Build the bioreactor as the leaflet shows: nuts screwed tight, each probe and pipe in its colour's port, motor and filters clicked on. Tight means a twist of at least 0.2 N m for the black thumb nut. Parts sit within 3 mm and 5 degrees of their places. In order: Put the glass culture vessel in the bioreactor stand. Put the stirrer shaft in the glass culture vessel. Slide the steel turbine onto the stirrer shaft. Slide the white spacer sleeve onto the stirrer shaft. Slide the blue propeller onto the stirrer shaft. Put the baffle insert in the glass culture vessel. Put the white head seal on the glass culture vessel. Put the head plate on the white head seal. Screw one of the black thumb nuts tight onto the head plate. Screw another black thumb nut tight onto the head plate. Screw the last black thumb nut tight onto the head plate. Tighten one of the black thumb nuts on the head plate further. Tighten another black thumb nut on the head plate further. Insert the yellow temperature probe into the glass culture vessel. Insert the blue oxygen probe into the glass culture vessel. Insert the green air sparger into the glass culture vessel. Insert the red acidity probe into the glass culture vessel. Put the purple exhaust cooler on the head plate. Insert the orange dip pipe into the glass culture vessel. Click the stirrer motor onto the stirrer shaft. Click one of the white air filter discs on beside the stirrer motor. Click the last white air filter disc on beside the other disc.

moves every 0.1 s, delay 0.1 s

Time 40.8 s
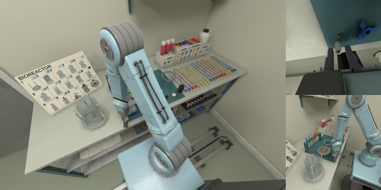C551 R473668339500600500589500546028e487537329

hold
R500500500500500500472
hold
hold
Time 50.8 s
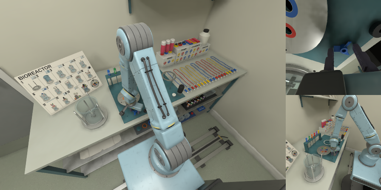C551 R482672356500600500594500466046e495541341

hold
R500500500500500500483
hold
hold
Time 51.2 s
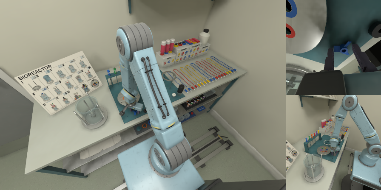C551 R482672356500600500594500466040e495541341

hold
hold
hold
R500500500500500500495
hold
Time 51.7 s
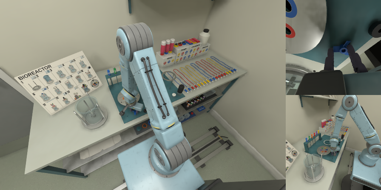C551 R482672356500600500594500466033e495541341

hold
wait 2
R499487499
R496472499
R485463498
